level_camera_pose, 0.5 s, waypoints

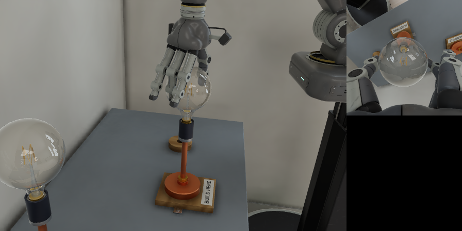R 50 301 800, 0 100 1, -58 0 -81, 116, tips 0 -73 176, 30 104 173, 0 66 178, -30 106 171. Base. Camera 656, 2 44 90, 100 -4 0
R512575450500600501442500419116t500500500i500500500m500500500r500500500 B500500500

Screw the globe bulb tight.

R512575450499600501400499509101t500509501i500504497m500485501r500492504
